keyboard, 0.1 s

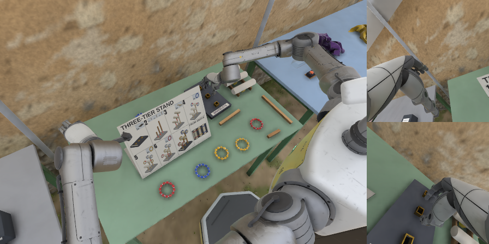R 183 960 867, 0 100 0, -62 0 78, 46, tips 14 20 134, 25 81 136, 6 82 135, -11 83 131. L -300 661 364, -29 93 24, 71 37 -60, 104, tips 9 10 133, 25 -112 135, 6 -113 135, -11 -113 131. Base. Camera 1038, 3 83 56, 100 -4 0

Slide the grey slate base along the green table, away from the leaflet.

R> f2
